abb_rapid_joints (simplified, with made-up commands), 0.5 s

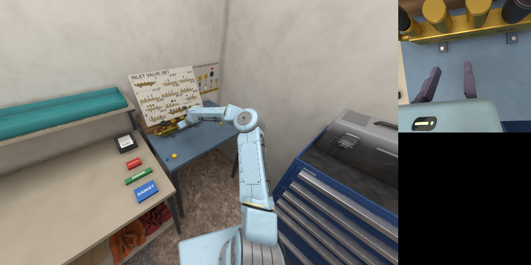R joints 25 59 57 78 124 -35 27, 783 87 933, 59 26 -76, 45 -89 5, 47. Torso joints 465. Head -13 38. Camera 24 165 1465, 76 -18 -62, -23 -97 0
MoveAbsJ [25.0,58.8,56.8,77.8,123.9,-35.5,27.3], v10, fine, tool0;
g_MoveTo 46.9;
Set_torso [465.2];
Set_head [-13.1,38.3];

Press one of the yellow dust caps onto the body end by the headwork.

MoveAbsJ [28.5,58.1,62.5,94.0,125.9,-37.3,18.3], v300, fine, tool0;
Set_head [-13.1,38.2];
